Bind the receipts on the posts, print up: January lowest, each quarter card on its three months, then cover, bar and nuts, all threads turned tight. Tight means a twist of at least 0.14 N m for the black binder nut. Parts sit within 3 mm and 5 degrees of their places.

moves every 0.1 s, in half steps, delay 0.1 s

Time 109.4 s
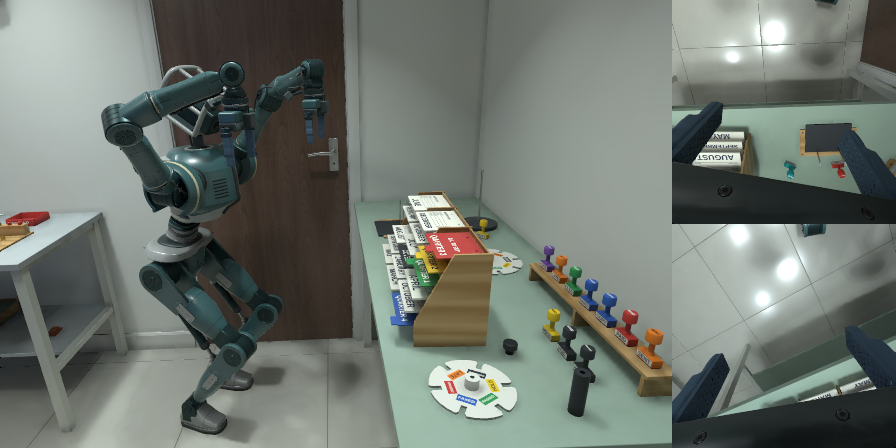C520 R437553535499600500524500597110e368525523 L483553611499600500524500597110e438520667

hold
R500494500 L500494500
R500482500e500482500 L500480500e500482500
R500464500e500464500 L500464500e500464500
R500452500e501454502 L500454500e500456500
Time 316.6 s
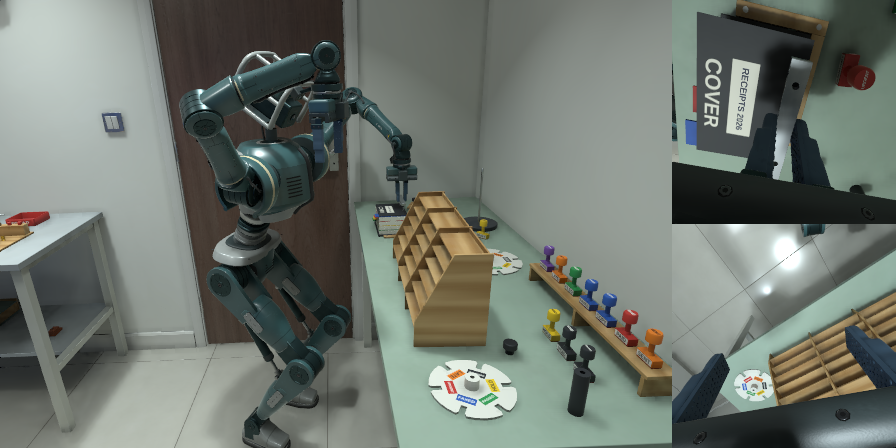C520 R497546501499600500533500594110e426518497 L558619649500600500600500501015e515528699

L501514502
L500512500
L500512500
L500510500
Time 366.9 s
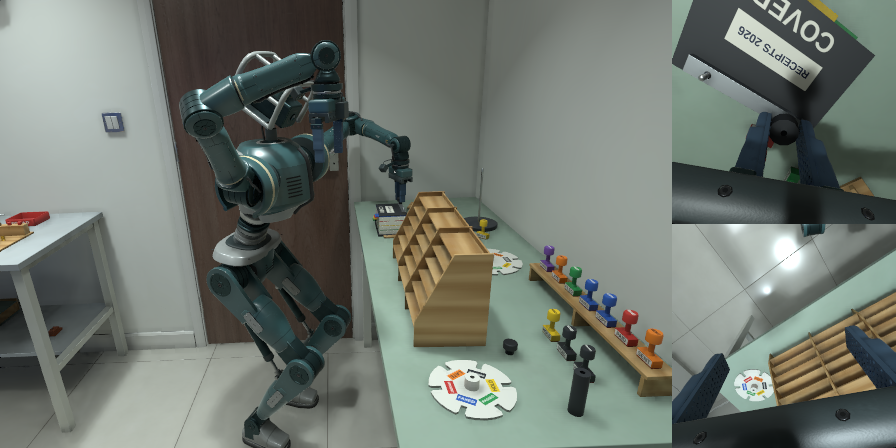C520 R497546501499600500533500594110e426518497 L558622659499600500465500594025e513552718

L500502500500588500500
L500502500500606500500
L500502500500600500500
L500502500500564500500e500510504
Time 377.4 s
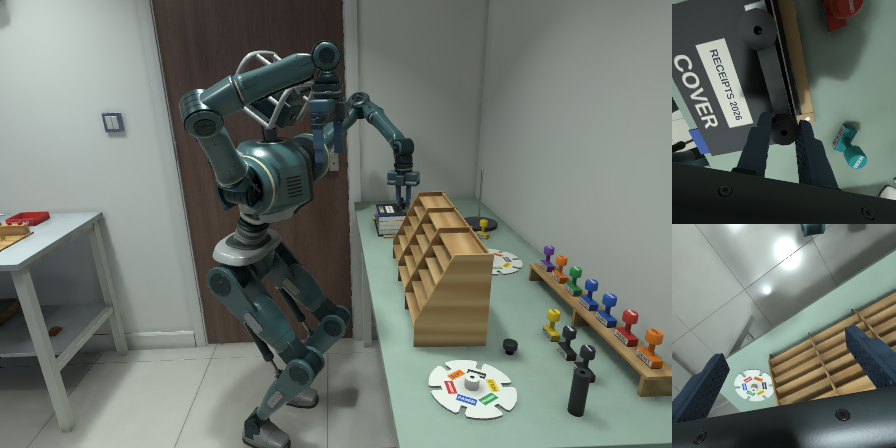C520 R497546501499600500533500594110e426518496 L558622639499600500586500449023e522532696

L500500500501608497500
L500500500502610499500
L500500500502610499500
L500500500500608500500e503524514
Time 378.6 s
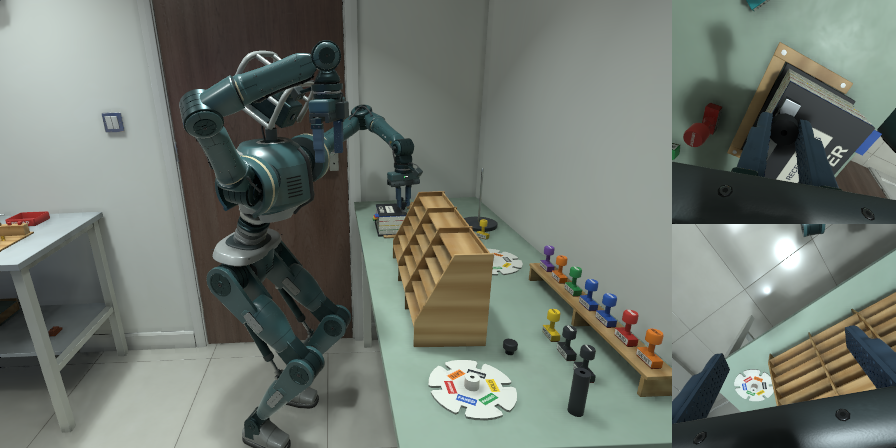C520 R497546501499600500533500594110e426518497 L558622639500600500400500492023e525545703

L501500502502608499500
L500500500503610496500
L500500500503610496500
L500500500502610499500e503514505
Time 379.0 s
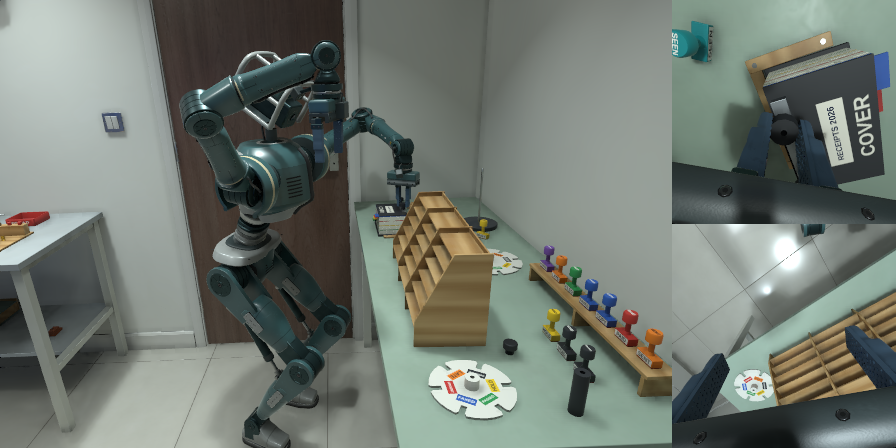C520 R497546501499600500533500594110e426518497 L558622639500600500419500559023e525547704

L500500500502608499500
L500500500502608499500
L500500500502610499500e498492496
L500500500502610499500
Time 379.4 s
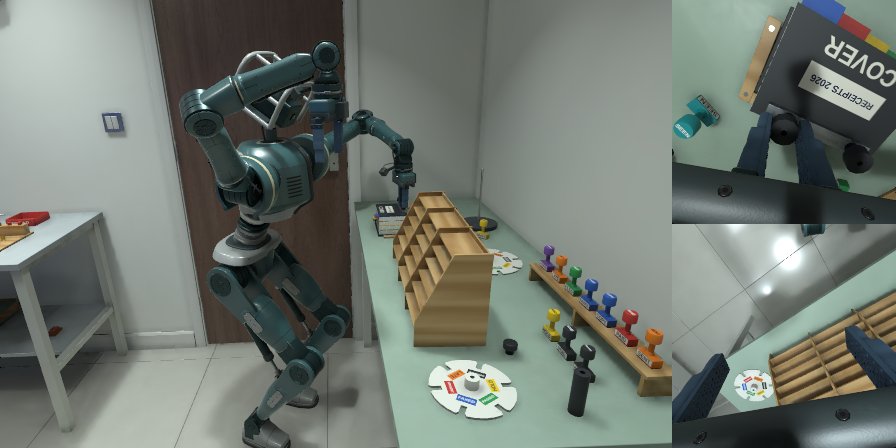C520 R497546501499600500533500594110e426518497 L558622639500600500487500599023e526549705

L501502502504610498500
L501502502502602499500
L501502502502564499500
hold
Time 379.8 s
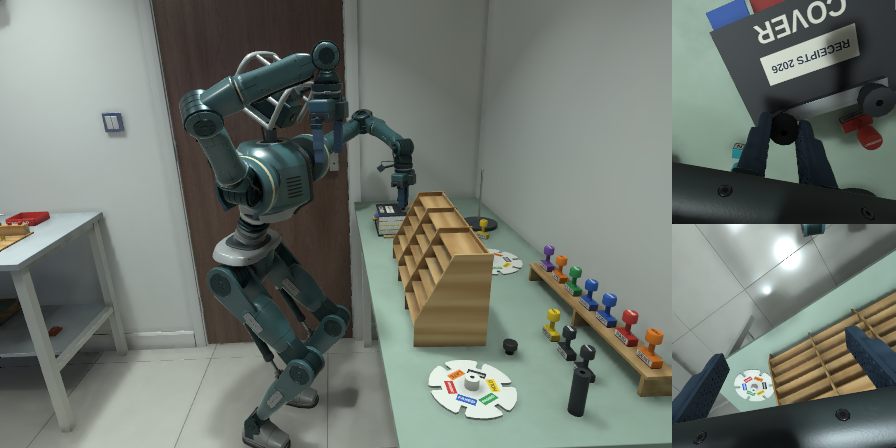C520 R496546501499600500533500594110e426518497 L558622639500600499558501581023e526549705

L500500500502504499500
hold
L500500500502500499510
hold
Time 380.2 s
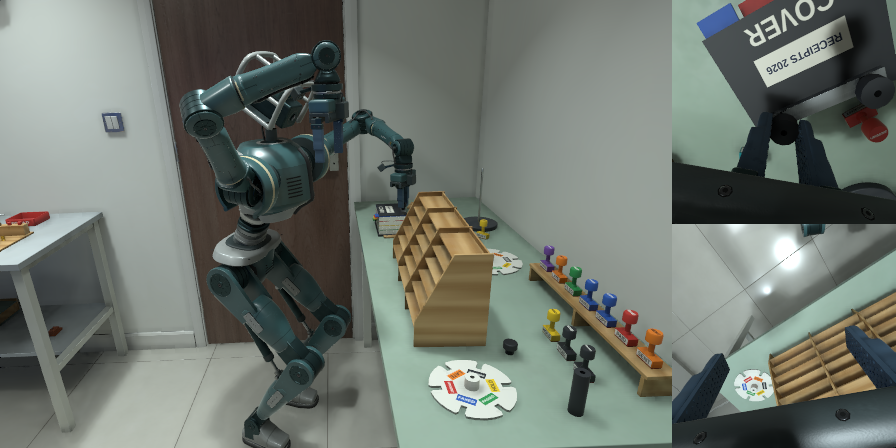C520 R497546501499600500533500594110e426518497 L558622639500600500561500579023e526549705

hold
L500500500500500500500
L500500500500494500500
L500500500500456500500e501502502
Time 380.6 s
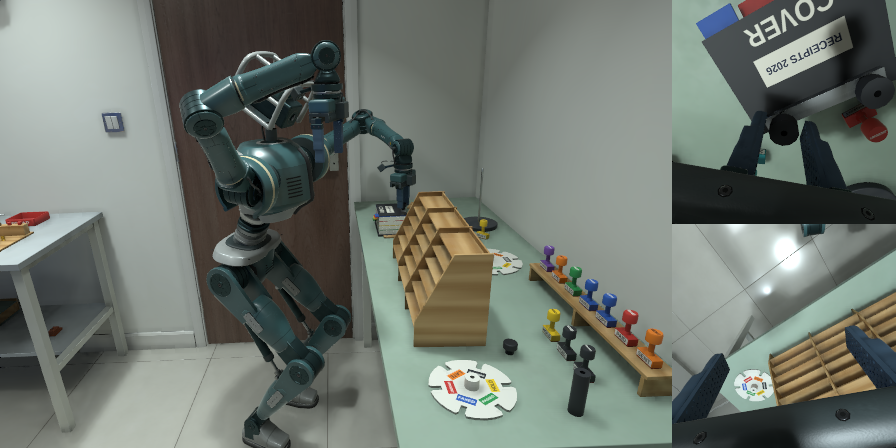C520 R497546501499600500533500594110e426518497 L558622639500600500560500580033e526549705

L500500500498414501500
L500502500498396501500
L500500500498392501500
L500500500498390501500e498490496
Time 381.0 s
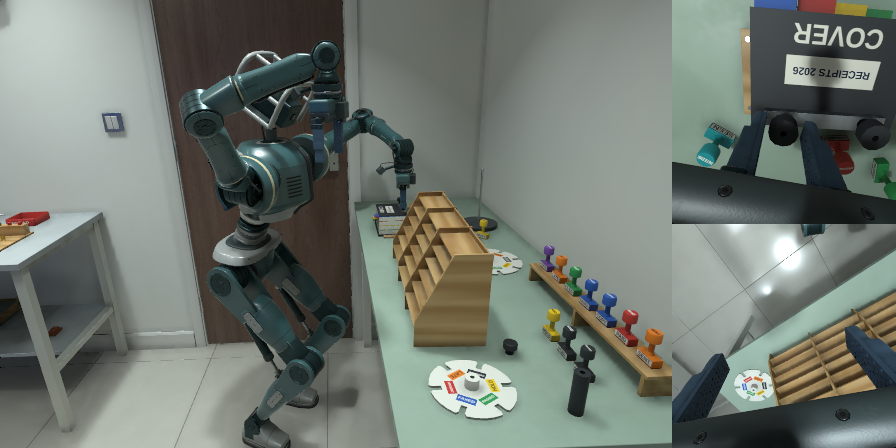C520 R497546501499600500533500594110e426518497 L558622639500600500505500600033e526548705

L500500500498390501500
L500500500500392500500
L500498500500392500500e499490494
L500500500498392501500
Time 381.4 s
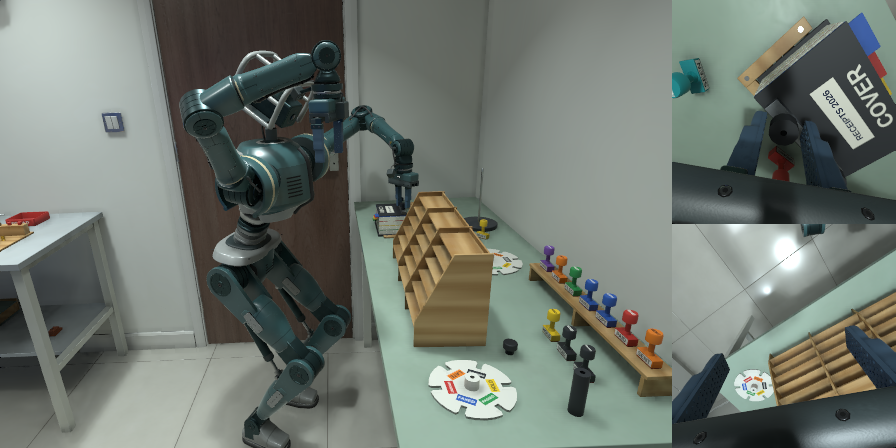C520 R497546501499600500533500594110e426518497 L558622639500600500431500572033e525545704

L500500500497392499500
L500500500500392500500
L500500500498392501500e498488492
L500500500498392501500
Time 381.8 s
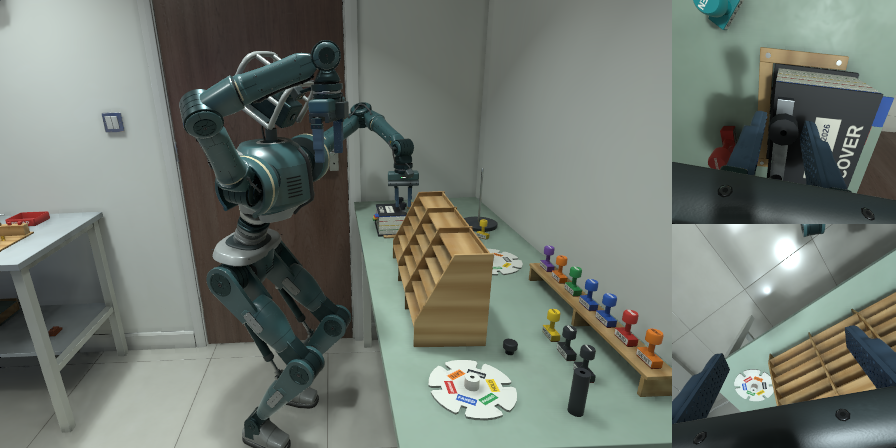C520 R497546501499600500533500594110e426518497 L558622639500600500400500490033e524542702

L500500500498392501500
L500500500500392500500e497482490
L500500500500390500500
L500500500498390501500
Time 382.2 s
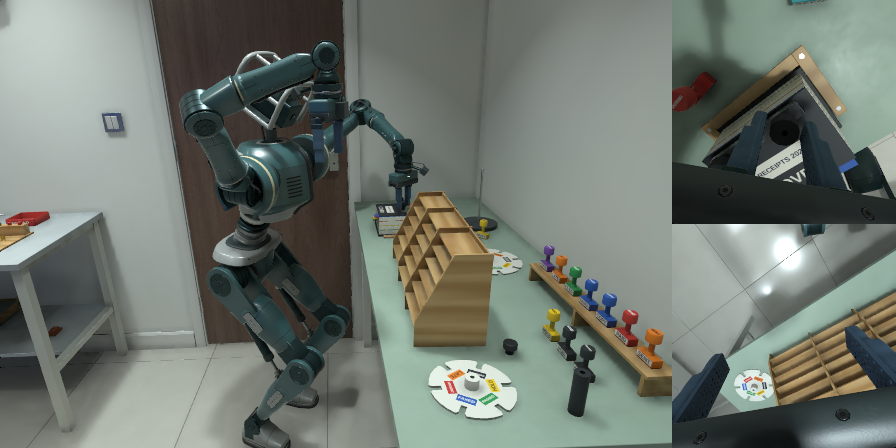C520 R497546501499600500533500594110e426518497 L558622639500600500430500428033e524539701

L500500500498392501500
L500500500500392500500e495480487
L500500500500392500500
L500500500500392500500
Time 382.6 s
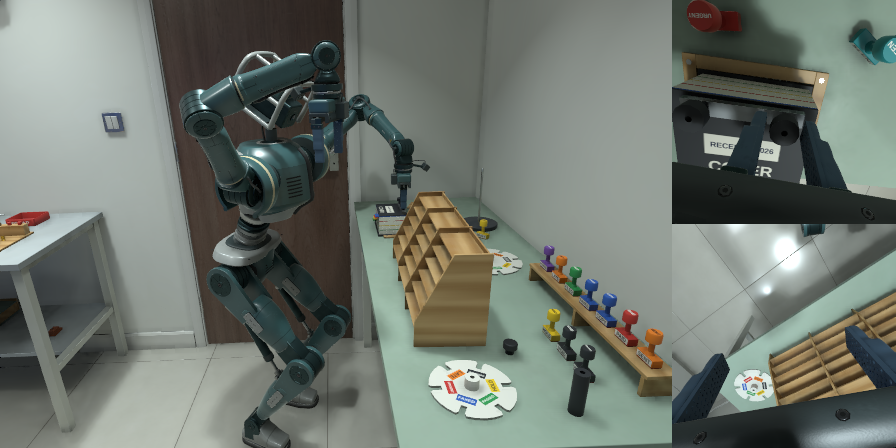C520 R497546501499600500533500594110e426518497 L558622639500600500514500401033e522533697

L499500498498392501500e499492494
L500500500498392501500e500498500
L501500502498392501500e502504504
L500498500500392500500e500496496
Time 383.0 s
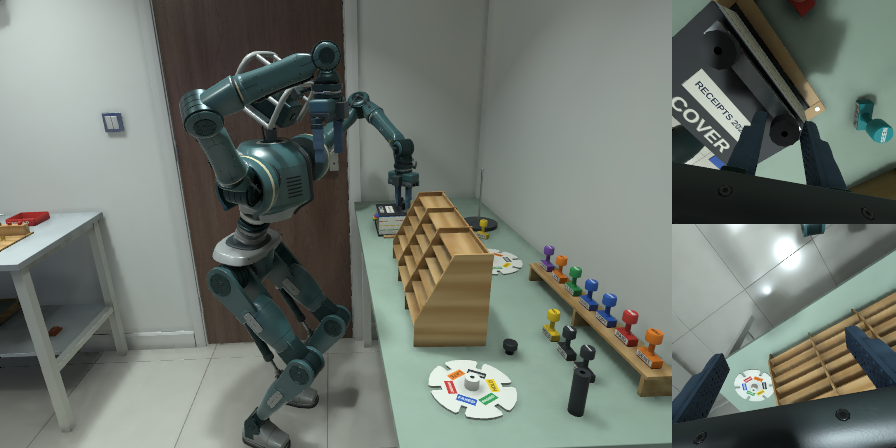C520 R497546502499600500533500594110e426518497 L558622639500600500575500433033e522532696

L499500498500398500500
L499500498500436500500
L500500500500476500500
hold
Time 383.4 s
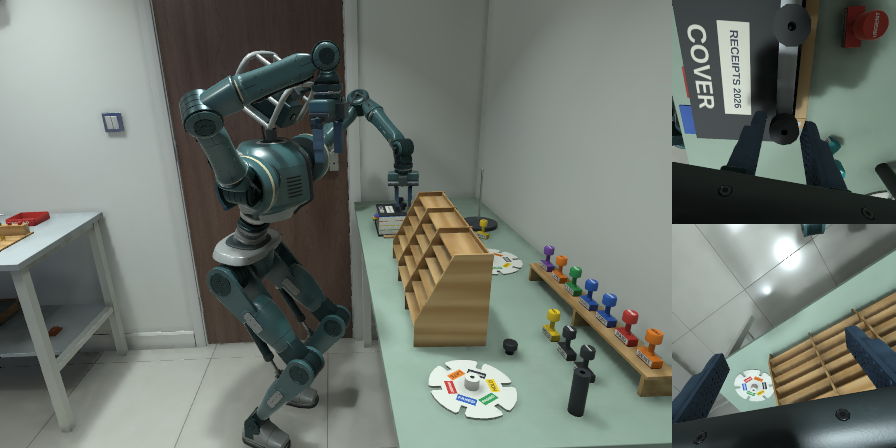C520 R497546501499600500533500594110e426518497 L558622639500600500599500486033e522529694

L500500500500500500485
L500500500
hold
hold
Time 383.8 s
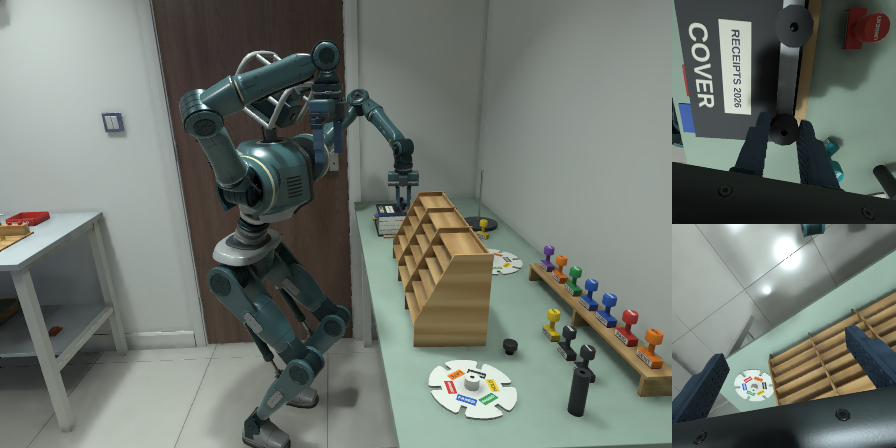C520 R497546501499600500533500594110e426518497 L558622639500600500599500487025e522529694

L500500500500508500500
L500500500500544500492
L500500500500582500500e507526521
L500500500500600500500
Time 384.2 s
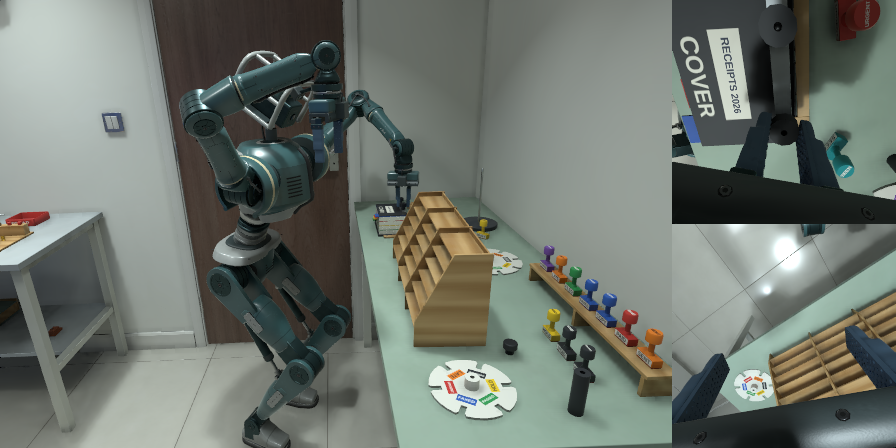C520 R497546501499600500533500594110e426518497 L558622639500600500594500465025e522530694

L500500500502604499500
L500500500502604499500
L500500500502604499500e504526516
L500500500500606500500
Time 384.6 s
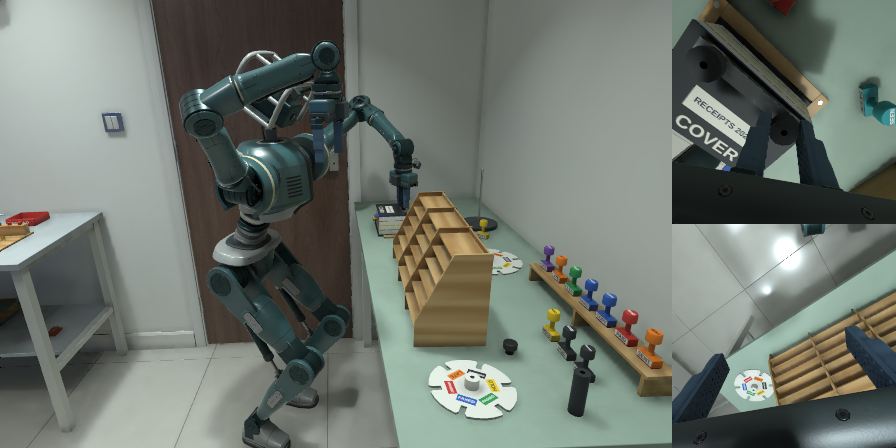C520 R497546501499600500533500594110e426518496 L558622639500600500544500410025e523535698

L500500500502606499500
L500500500502604499500
L500500500502604499500
L500500500502604499500e506520511
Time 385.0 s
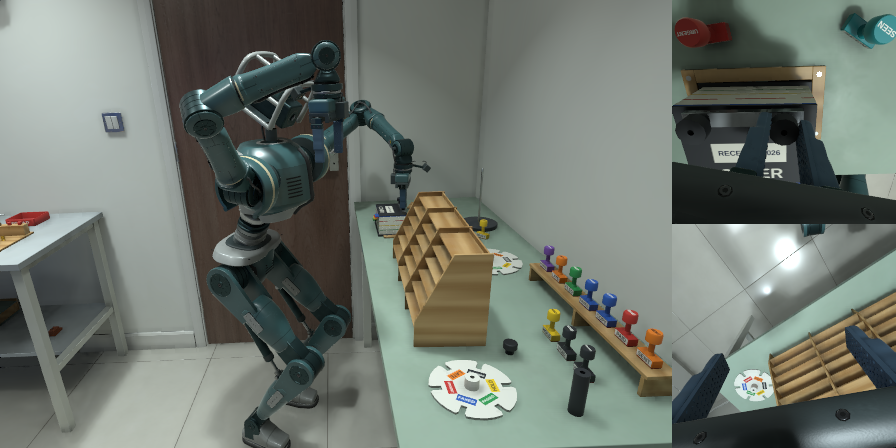C520 R497546501499600500533500594110e426518497 L558622639500600500468500405025e524540701

L500500500502604499500
L500500500502604499500
L500500500502606499500
L500500500502606499500e502516508
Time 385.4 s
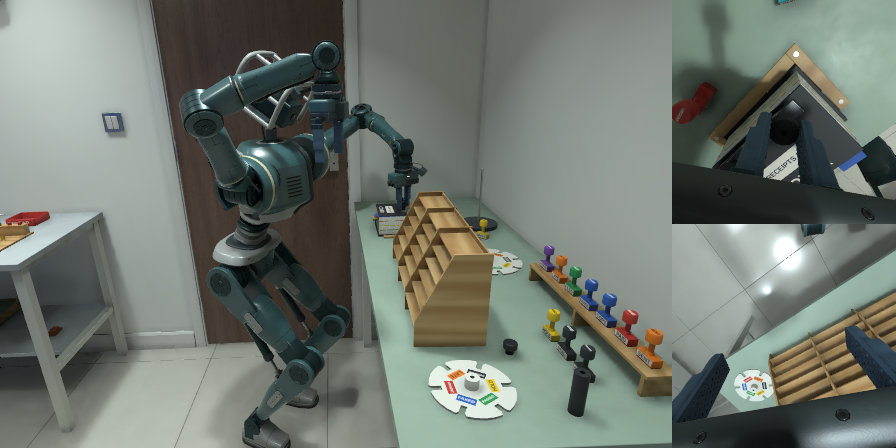C520 R497546501499600500533500594110e426518496 L558622639500600500411500455025e525543703

L500500500502604499500
L500500500502604499500
L500500500502604499500
L500500500500606500500e501514506
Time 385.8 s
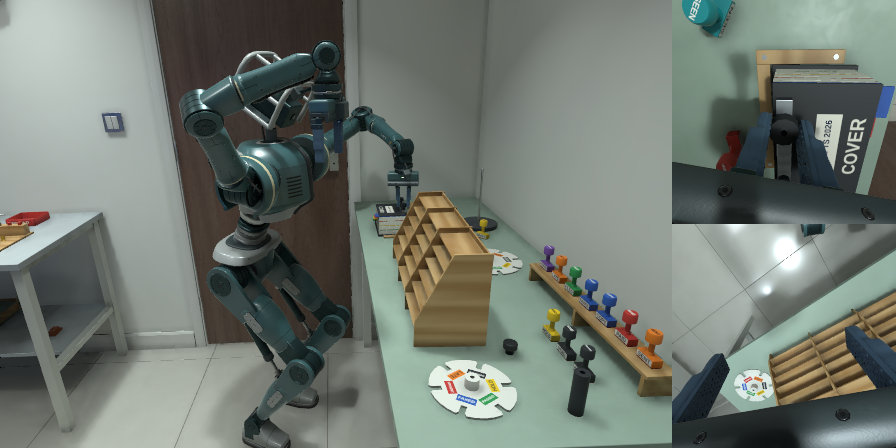C520 R497546501499600500533500594110e426518497 L558622639500600500408500539025e525546704

L500500500500606500500
L500500500502604499500
L500500500502604499500e503512505
L500500500502604499500
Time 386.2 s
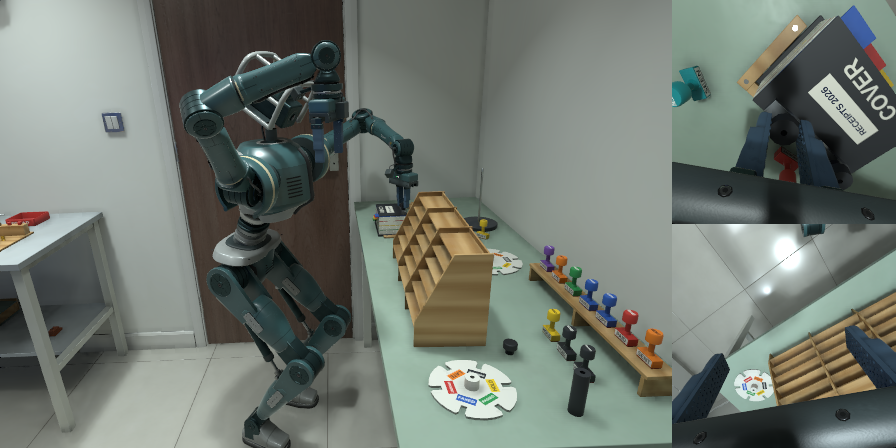C520 R497546501499600500533500594110e426518497 L558622639500600500453500589025e526548705

L500500500502604499500e499494498
L500500500502606499500
L500500500502606499500
L500500500502604499500
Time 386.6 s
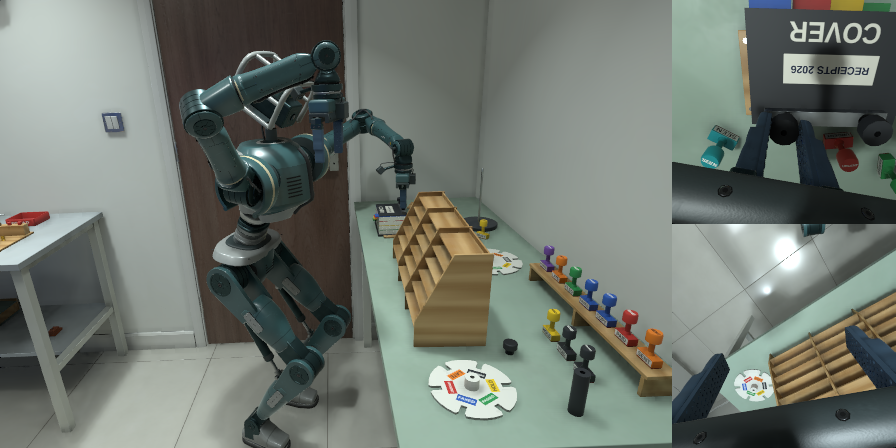C520 R497546501499600500533500594110e426518497 L558622639500600500529500596025e526549705

L501498502502598499500
L501498502502562499500
L501498502502522499500
hold
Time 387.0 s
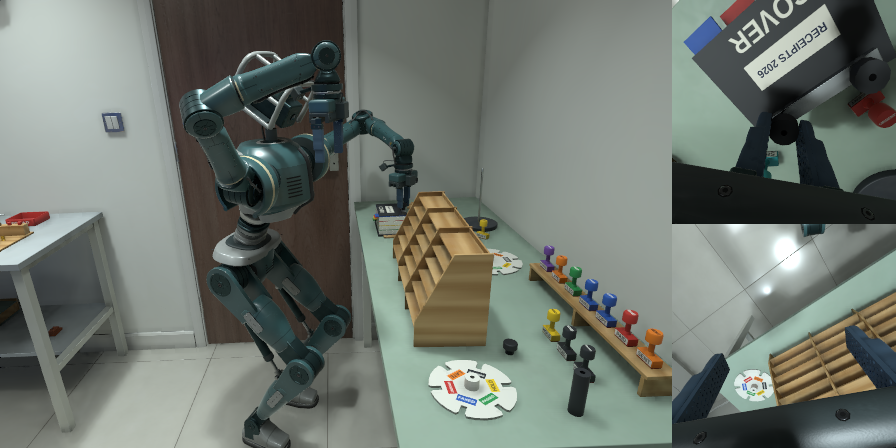C520 R497546501499600500533500594110e426518497 L558622639500600499576501565025e526550705

hold
L500500500502500499510
L500500500502500499508
hold
hold
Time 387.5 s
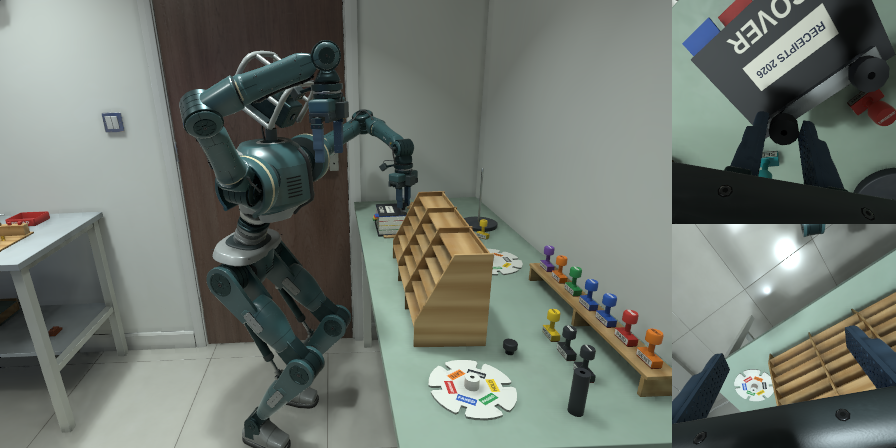C520 R497546501499600500533500594110e426518497 L558622639500600500576500565035e526549705

L500500500500476500500
L500500500498432501500e500500500
L500500500498400501500
L500500500498390501500
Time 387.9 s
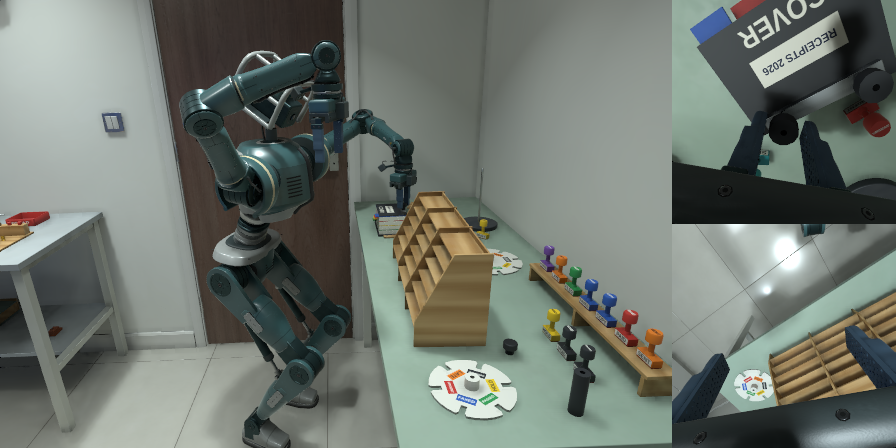C520 R497546501499600500533500594110e426518497 L558622639500600500559500581033e526549705

L500498500498390501500e498492496
L500498500498390501500
L500500500498390501500
L500500500500388500500
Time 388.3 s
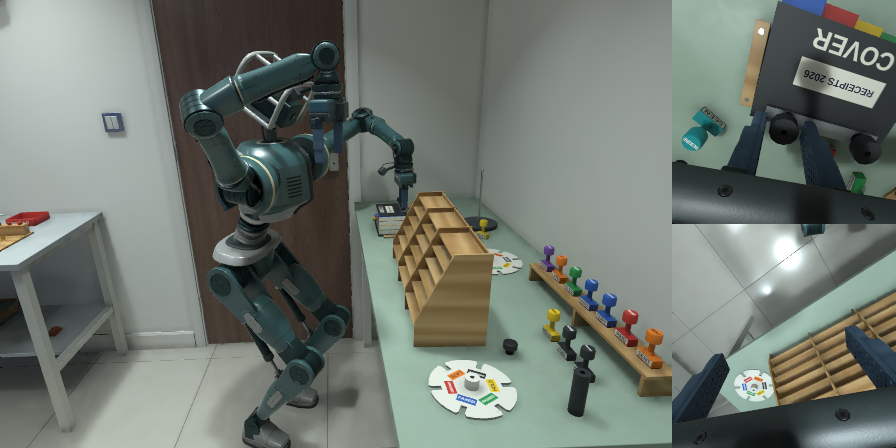C520 R497546501499600500533500594110e426518497 L558622639500600500482500598033e525547704

L500500500500388500500e498490496
L500500500498390501500
L498500501498390501500
L500500500500388500500
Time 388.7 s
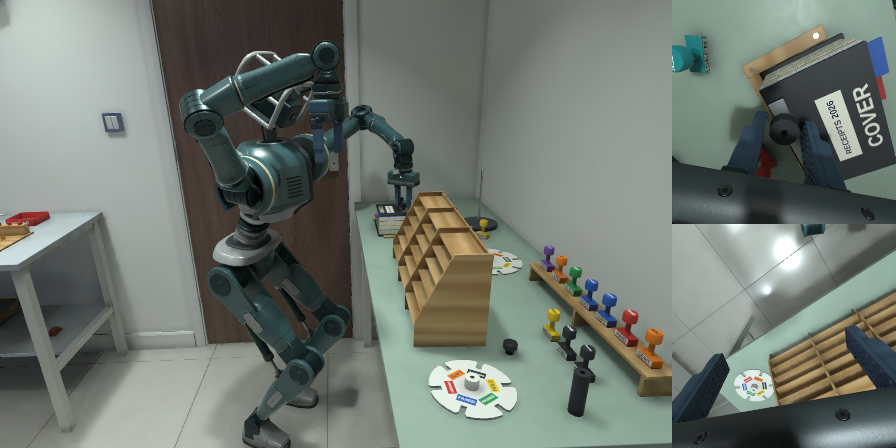C520 R497546501499600500533500594110e426518497 L558622639499600500410500545033e525543703

L499500498500390500500e498486492
L500500500498390501500
L500500500497388499500
L500500500499388498500
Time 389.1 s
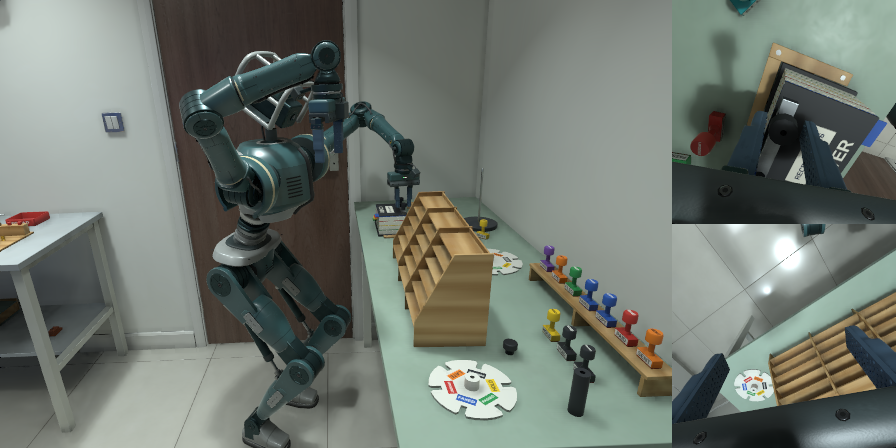C520 R497546501499600500533500594110e426518497 L558622639499600500403499475033e524541702

L500500500500390500500e497482490
L500500500498390501500
L500500500498390501500
L500500500498390501500
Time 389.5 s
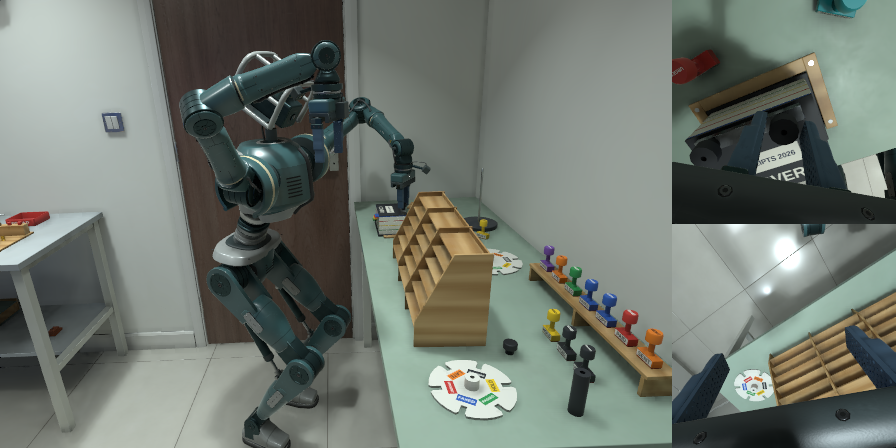C520 R497546501499600500533500594110e426518497 L558622639500600500453500412033e523537699

L500500500498388501500
L500500500500388500500e498486488
L500500500500390500500e501498497
L500500500498390501500e500500500
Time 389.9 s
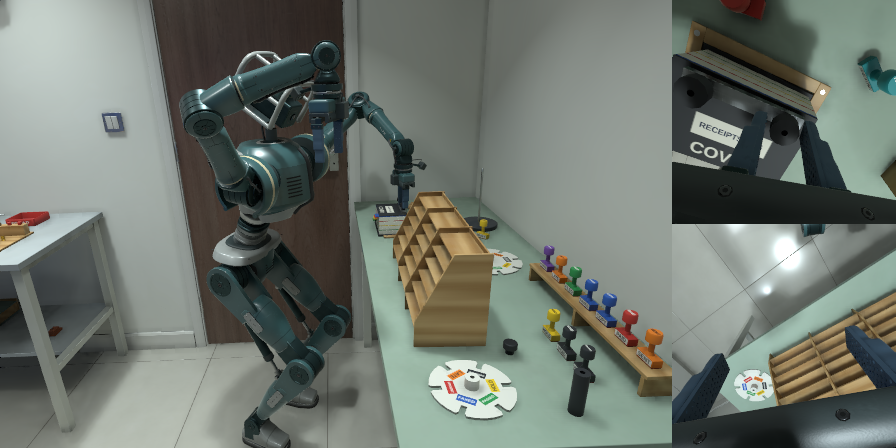C520 R497546501499600500533500594110e426518497 L558622639500600500543500410033e522532696

L500500500498390501500e500500500
L500500500498390501500e501498497
L500500500498388501500e501500497
L500500500500388500500
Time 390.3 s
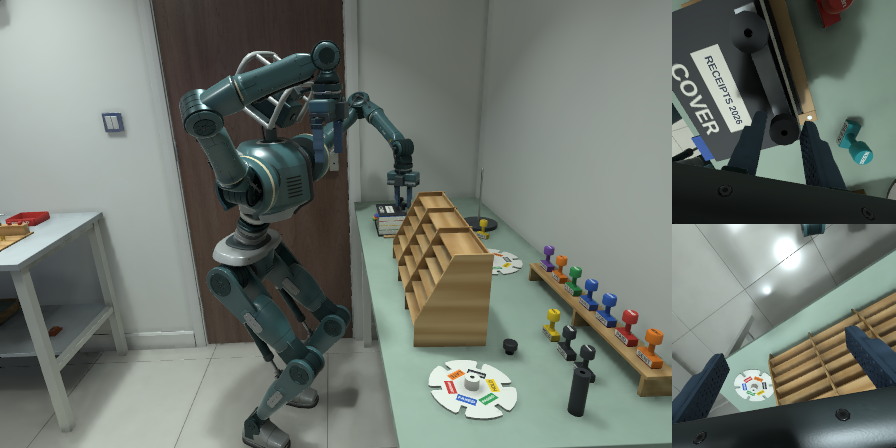C520 R497546501499600500533500594110e426518497 L558622639500600500591500460033e522532696

L500500500500414500500e497486486
L499498498500458500500
L500500500
hold
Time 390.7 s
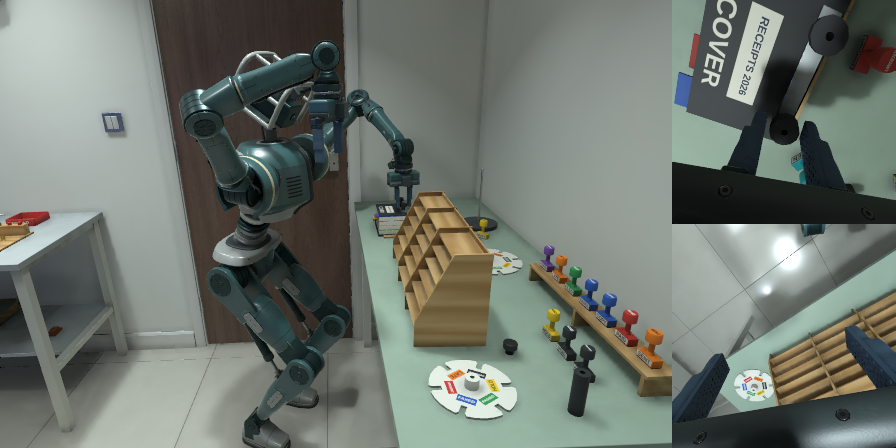C520 R497546501499600500533500594110e426518497 L558622639500600500598500518033e522530694

L500500500500500500486
hold
hold
hold
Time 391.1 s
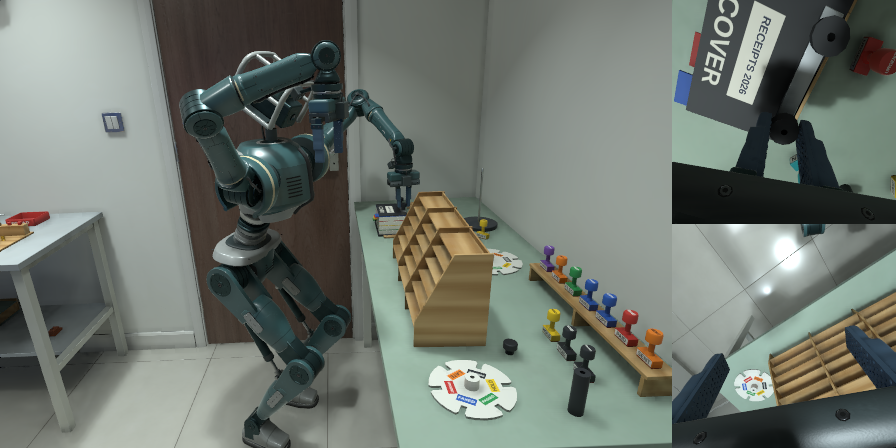C520 R497546501499600500533500594110e426518497 L558622639500600500598500519024e522530694

L500500500500526500500
L500500500500568500494
L500500500500600500500
L500500500502610499500e507530521
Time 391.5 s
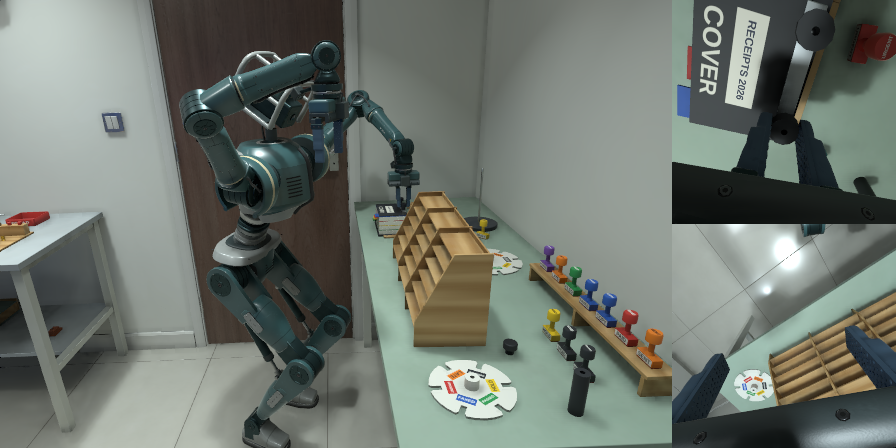C520 R497546501499600500533500594110e426518497 L558622639500600500600500496024e522531695

L500500500502610499500
L500500500502610499500
L500500500502610499500
L500500500502612499500e506524515
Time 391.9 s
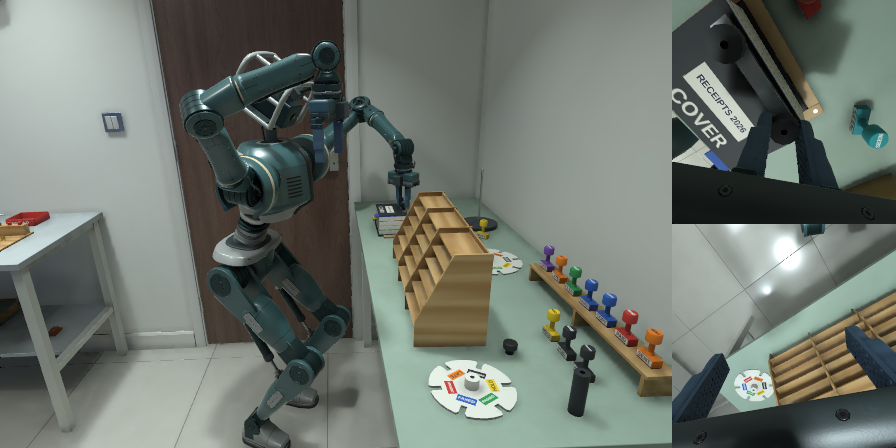C520 R497546501499600500533500594110e426518497 L558622639500600500565500424024e523537699

L500500500500612500500
L500500500500610500500
L500500500502610499500
L500500500502612499500
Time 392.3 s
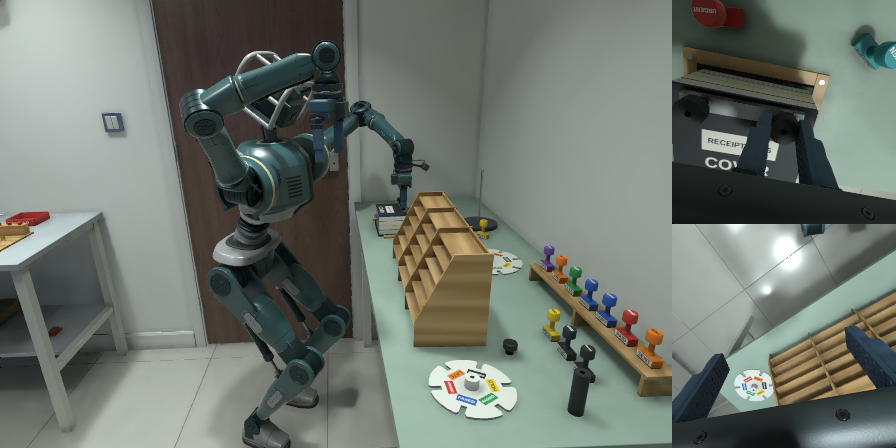C520 R497546501499600500533500594110e426518497 L558622639500600500489500401024e524541702

L500500500502612499500e503520510
L500500500502610499500
L500500500502610499500
L500500500502612499500
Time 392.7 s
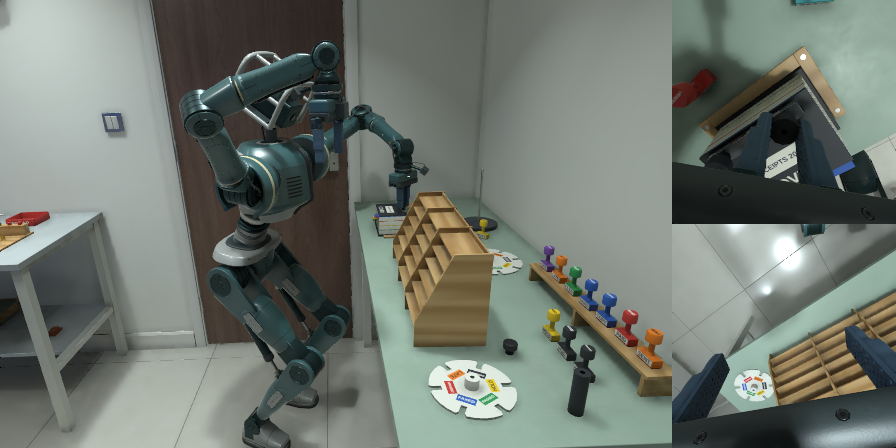C520 R497546501499600500533500594110e426518497 L558622639500600500420500440024e525545703

L500500500502612499500e503514505
L500500500502610499500
L500500500502610499500
L500500500502612499500e503512505
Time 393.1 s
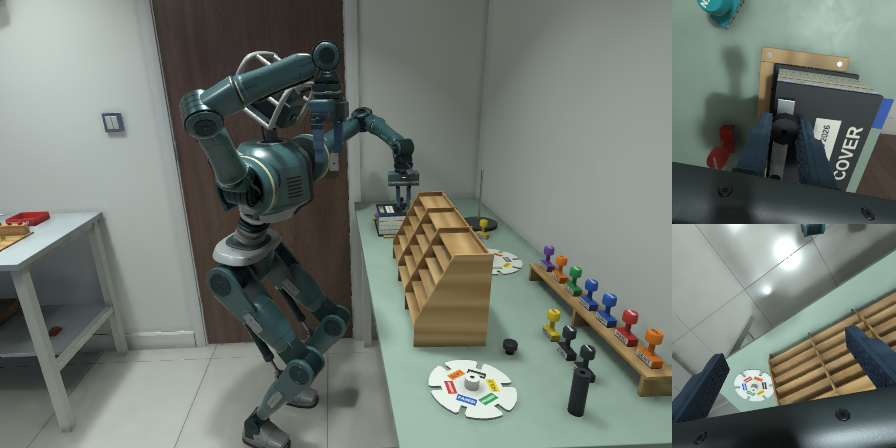C520 R497546501499600500533500594110e426518497 L558622639500600500402500518024e525547704

L500500500502612499500
L500500500502610499500
L500500500502610499500e499496498
L500500500502612499500
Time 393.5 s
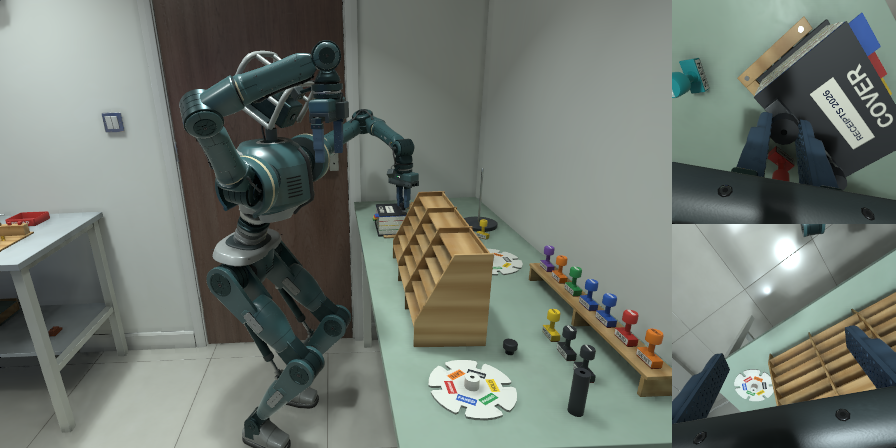C520 R497546501499600500533500594110e426518497 L558622639500600500446500584024e526549705

L500500500502612499500
L500500500502612499500
L500500500502610499500
L500500500502610499500
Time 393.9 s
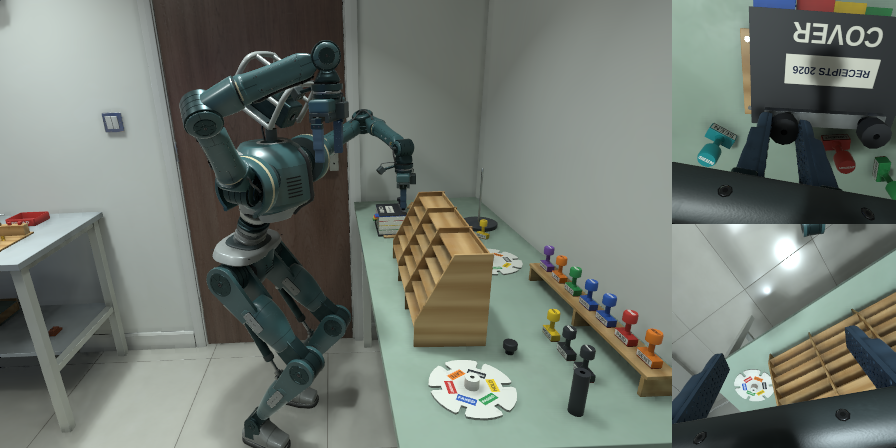C520 R497546501499600500533500594110e426518497 L558622639500600500526500597024e526549705

L500500500502586499500e502510504
L500500500502544499500
hold
hold
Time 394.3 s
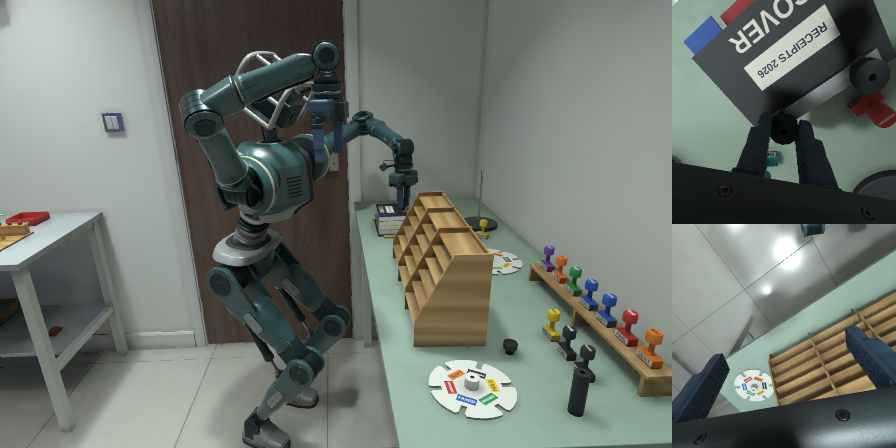C520 R497546501499600500533500594110e426518497 L558622639500600500576500565024e526551705

L500500500500500500510
hold
hold
hold
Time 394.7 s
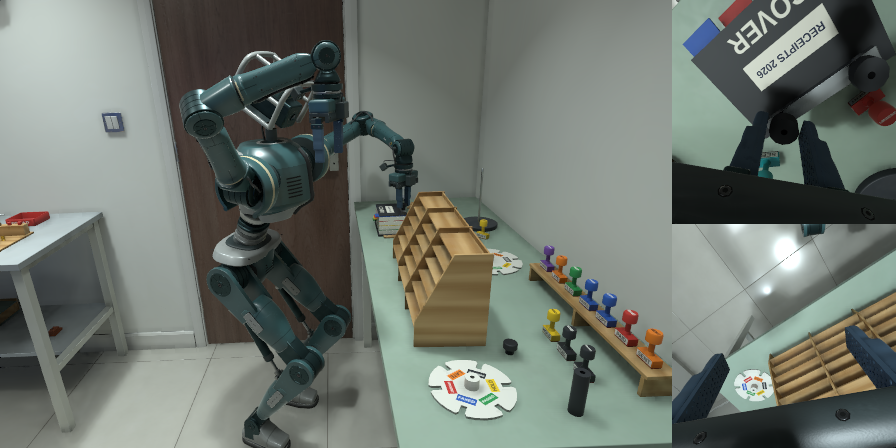C520 R497546501499600500533500594110e426518497 L558622639499600500576501565034e526551706

L500500500500492500500
L500500500500454500500
L500500500500412500500
L500498500500394500500e499492498
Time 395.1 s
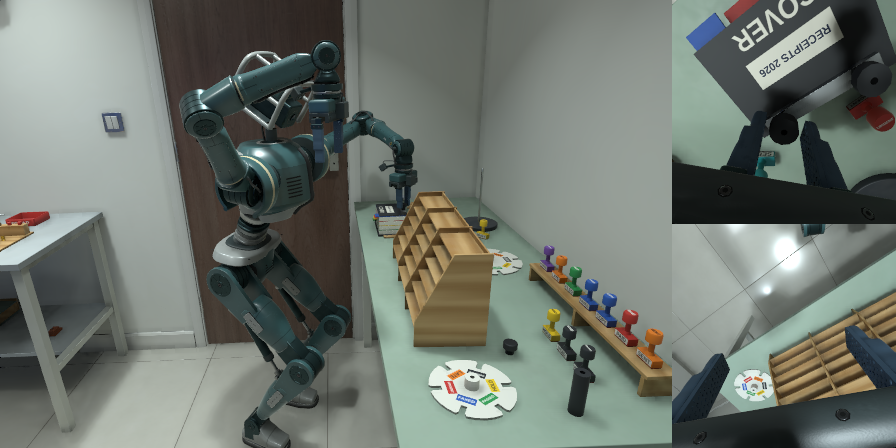C520 R497546501499600500533500594110e426518497 L558622639500600500566500575034e526550705

L500498500498390501500
L500500500498388501500
L500500500500388500500
L500500500500390500500e497492499
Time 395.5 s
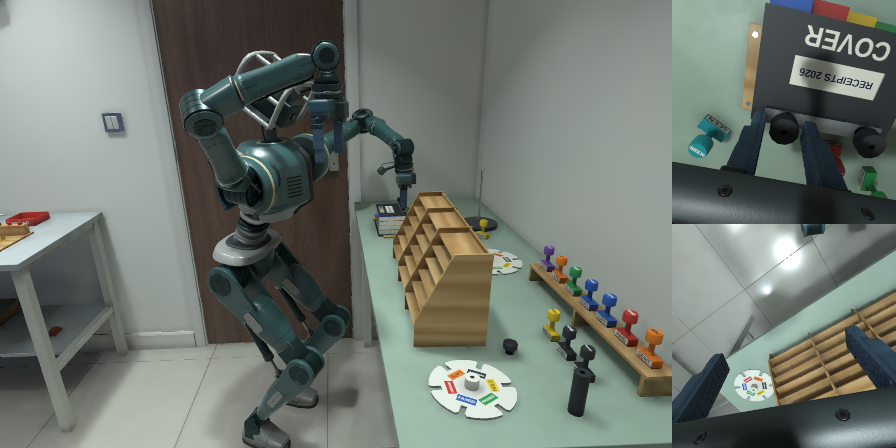C520 R497546501499600500533500594110e426518497 L558622639499600500492500600034e526548705

L500500500498390501500
L500500500498390501500
L500500500499390498500
L500500500499388498500e496490497
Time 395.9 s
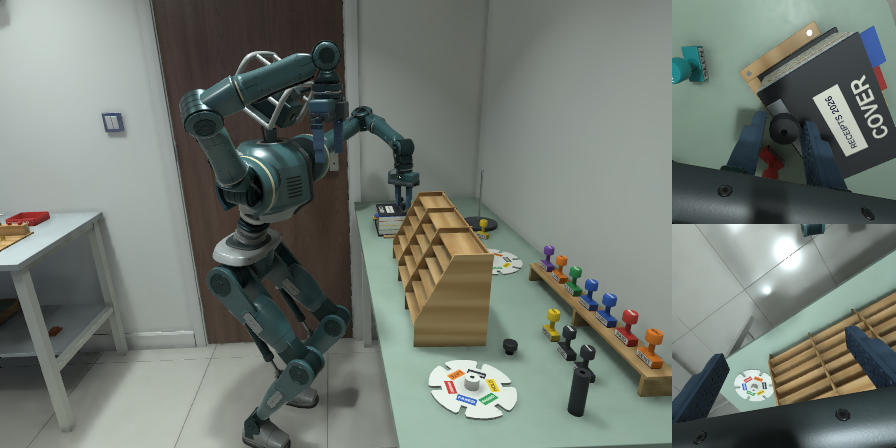C520 R497546501499600500533500594110e426518497 L558622639499600500422499562034e525546703

L500500500498388501500
L500500500498390501500
L500500500498390501500
L500500500498388501500e497486495
